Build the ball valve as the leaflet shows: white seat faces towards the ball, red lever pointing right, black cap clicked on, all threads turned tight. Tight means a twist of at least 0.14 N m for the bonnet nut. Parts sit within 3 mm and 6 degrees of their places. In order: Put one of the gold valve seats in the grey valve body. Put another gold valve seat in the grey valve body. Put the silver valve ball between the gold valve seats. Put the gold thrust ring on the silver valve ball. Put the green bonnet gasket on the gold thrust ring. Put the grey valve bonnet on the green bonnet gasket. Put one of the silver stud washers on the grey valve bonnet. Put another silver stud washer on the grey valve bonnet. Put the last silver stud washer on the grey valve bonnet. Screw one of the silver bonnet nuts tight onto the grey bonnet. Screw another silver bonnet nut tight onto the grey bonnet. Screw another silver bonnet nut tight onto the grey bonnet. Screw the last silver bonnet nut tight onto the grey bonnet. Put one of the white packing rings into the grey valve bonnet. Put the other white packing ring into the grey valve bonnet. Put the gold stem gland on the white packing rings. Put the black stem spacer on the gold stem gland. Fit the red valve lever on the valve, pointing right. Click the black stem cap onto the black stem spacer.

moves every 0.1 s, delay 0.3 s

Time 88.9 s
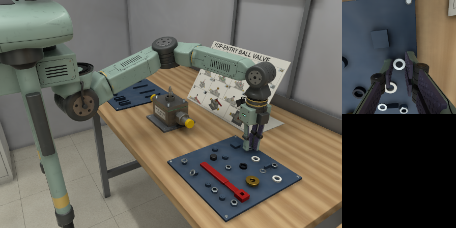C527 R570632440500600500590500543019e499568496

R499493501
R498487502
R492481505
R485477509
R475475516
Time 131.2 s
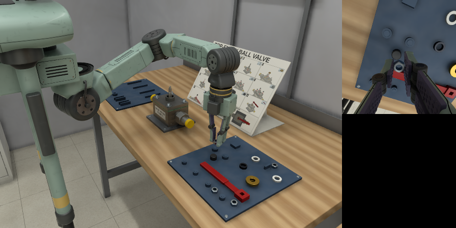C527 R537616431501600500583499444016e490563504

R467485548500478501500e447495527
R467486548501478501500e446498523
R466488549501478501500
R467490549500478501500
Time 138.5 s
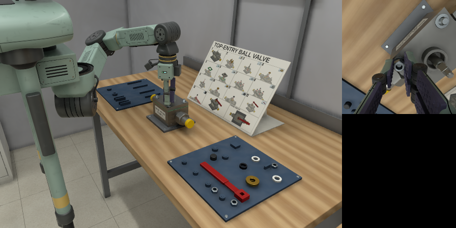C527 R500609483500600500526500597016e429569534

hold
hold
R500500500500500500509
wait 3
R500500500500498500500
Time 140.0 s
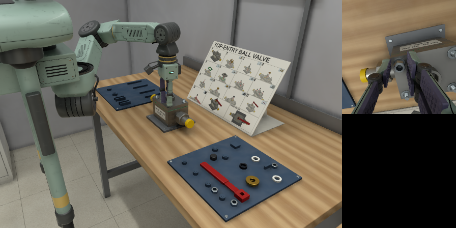C527 R500610482500600500457500590025e424559530

R501500500500446499500e500498499
R501499500500445499500e501502501
R501500500500446500500e502503501
R501500500500445500500e501500500
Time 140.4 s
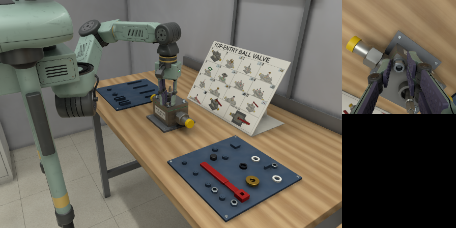C527 R501610482500600500405500530025e425558530

R501500501500446500500e501500500
R501500501500446500500e500501501
R501500501500446500500e499499500
R501500501500446500500e499499500
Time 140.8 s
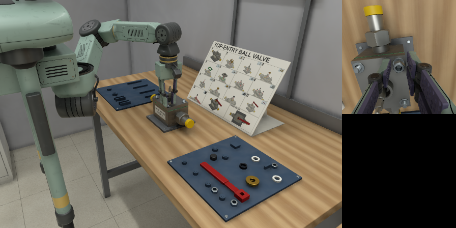C527 R501610482500600500413500450025e425559530

R500500501500445500500e499501501
R500500501500446499500e498500500
R500500501500445499500e498500500
R499500501500445500500e499501500
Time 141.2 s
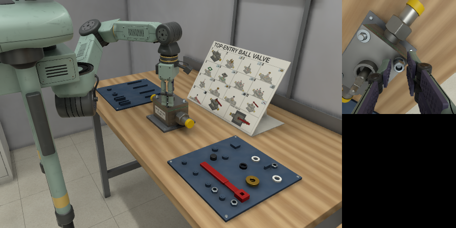C527 R501610483500600500477500403025e425558530

R499500501500446500500e499500500
R499500501500444500500e499500500
R499500501500444500500e499500500
R499500500500446500500e498499500
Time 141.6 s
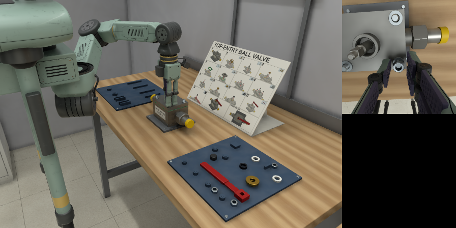C527 R501610483500600500555500417025e425559530

R499500500500452500500e499500500
R499500500500457500489e499500500
R499500500500473500500
R500500500500490500500
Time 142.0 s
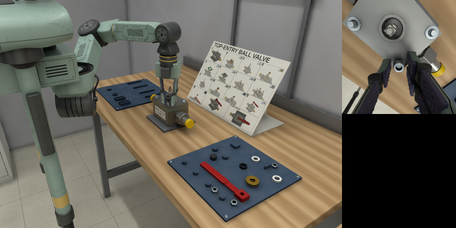C527 R501610483500600500599500484025e424558530

R500500500
R500500500500502500500
R500500500500520500500
R501500500500543500500
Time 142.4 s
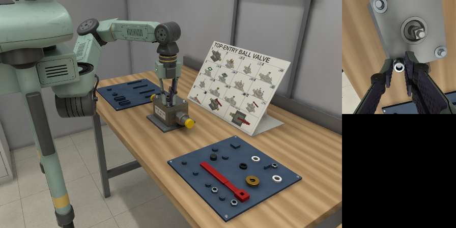C527 R500610483500600500597500526017e424557530

R501500500500556500500e515532512
R501500499500558500500e510520507
R501500499500558500500e503504501
R501500499500557500500e502501500
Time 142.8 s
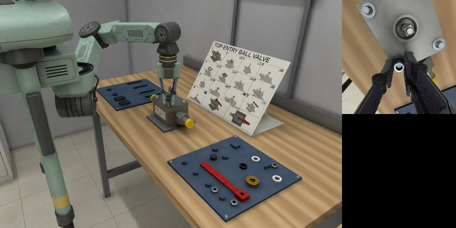C527 R501610483500600500600500495016e425562532

R501500499500559501500e501499500
R501500499500558501500e501501501
R500500498500557500500e502503501
R500500498500557500500e500499500
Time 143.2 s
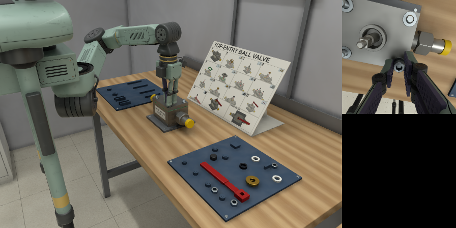C527 R501610483500600500560500420016e428567533

R500500498500557500500e499497499
R500500499500558500500e500501500
R499500499500558500500e500501500
R499500499500558501500e501502501
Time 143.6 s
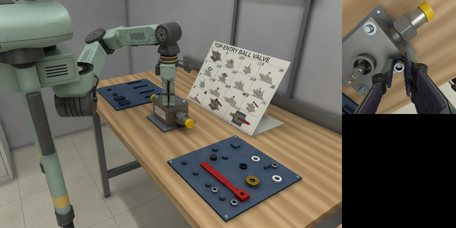C527 R501610483500600501478501403016e429567533

R499500499500557501500e501502501
R499500499500558500500e499500500
R499500499500557500500e497498500
R499500500500557501500e500500500
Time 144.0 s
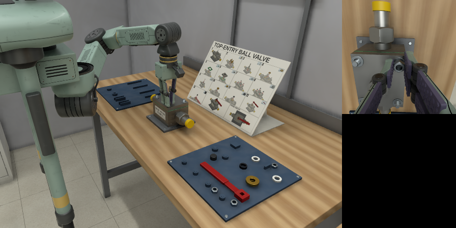C527 R501610482500600500411500454016e429568534

R499500500500557501500e499500500
R499500500500558500500e497498499
R499500501500559500500e498500500
R499500501500559500500e499503501
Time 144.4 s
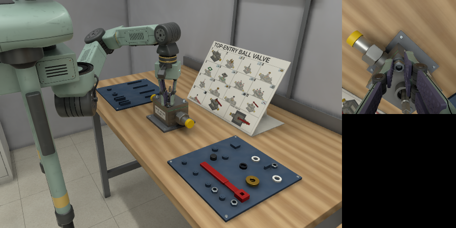C527 R500610482500600500408500539016e429568534

R499500501500557501500e500502501
R500500501500556501500e502505502
R500500500500539500500
R500500500
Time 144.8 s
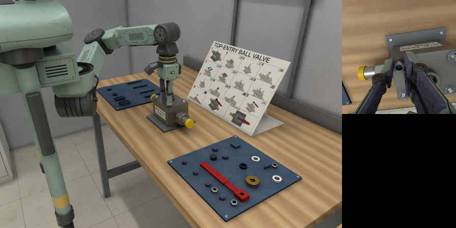C527 R500610483500600500470500596016e428568534

R500500500500503500500
hold
hold
R500500500500499500509
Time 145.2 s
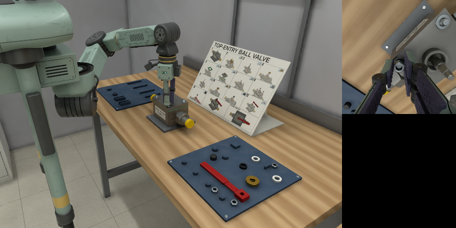C527 R500610483500600500526500597016e429570534

hold
hold
hold
R500500500500499500500
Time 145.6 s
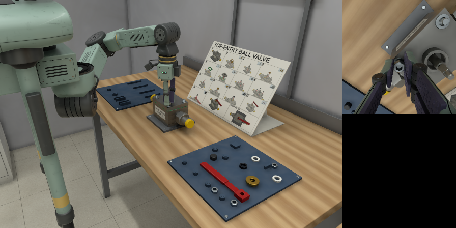C527 R500610483500600500526500597017e429571534

R500500499500482500500
R500500499500460500500e489476493
R500500499500448500500
R500500499500445500500e490475491
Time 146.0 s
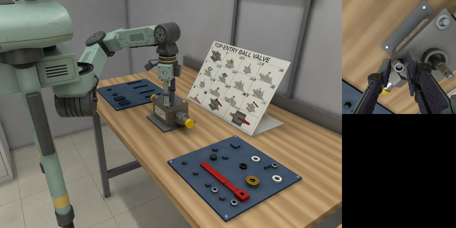C527 R500610483500600500525500597025e429570534

R500500499500445500500e494485494
R501500499500445500500e499495498
R501500499500445499500e501501500
R501500500500445499500e501502501
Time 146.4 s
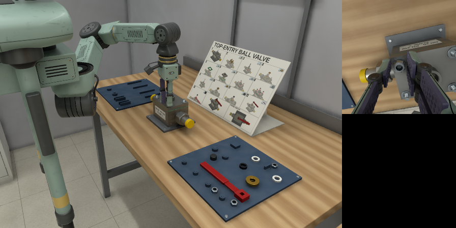C527 R500610483500600500457500590025e425560531

R501500500500446500500e502503502
R501500500499445500500e501500500
R502500500500446500500e500498499
R501499501500446500500e501501500
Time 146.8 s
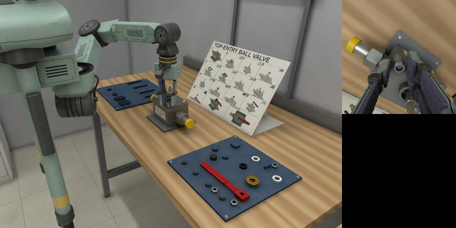C527 R500610482500600500405500531025e425559530

R501500501500445500500e500500500
R501500501500446500500e499498500
R500500501500446500500e501502501
R500500501500445500500e499500500
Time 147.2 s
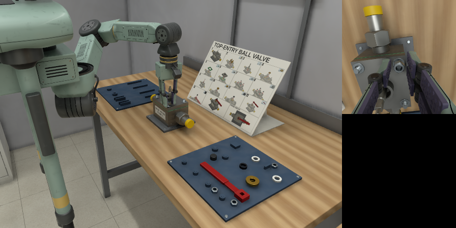C527 R501610482500600500413500450025e425559530

R500500501500445500500e499499499
R500500501500446500500e500502501
R500500501500446500500e499501501
R500500501500445500500e498499500
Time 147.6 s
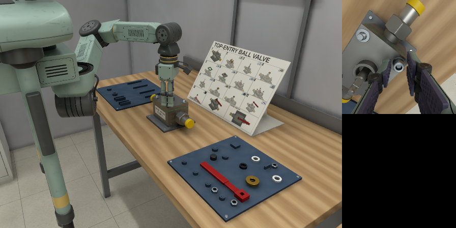C527 R501610483500600500478500403025e425559530

R499500501500445500500e499501500
R499500501500446500500e498500500
R499500501500446500500e498498499
R499500500500446500500e500502501
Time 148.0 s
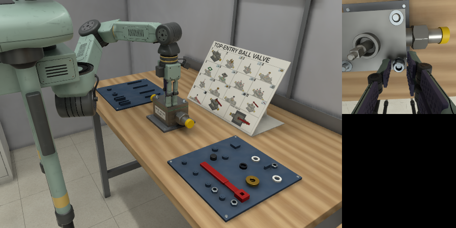C527 R501610483500600500556500417025e425559530

R499500500500451500500e499500500
R499500500500457500489e500503501
R499500500500472500500
R500500500500489500500
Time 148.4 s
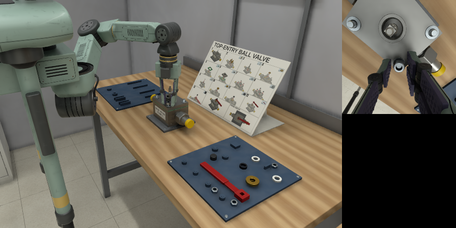C527 R501610483500600500599500484025e424559530

hold
R500500500500502500500
R500500500500520500500e507513505
R501500500500543500500
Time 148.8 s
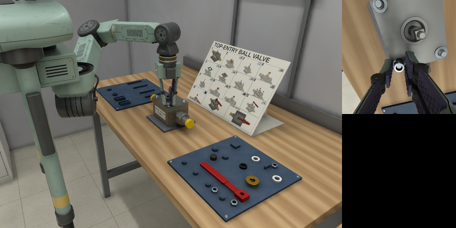C527 R500610484500600500597500526017e424559530

R501500499500555500500
R501500499500558500500e509516505
R501500499500557500500e502499499
R501500499500558500500e500497499
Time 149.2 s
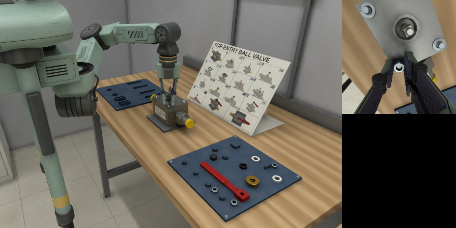C527 R501610484500600500600500496016e426564532

R500500499500557500500e502501500
R500500498500558500500e502501500
R500500498500558500500e502501500
R500500498500558500500e501501500
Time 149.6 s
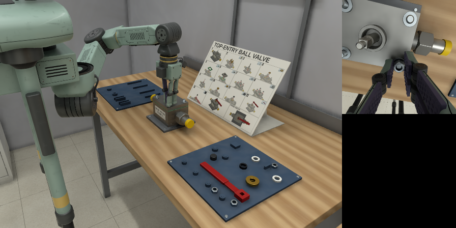C527 R501610483500600500561500421016e428567533

R499500499500558500500e499498499
R499500499500558500500e498497499
R499500499500558501500e500501501
R499500499500559501500e500501501
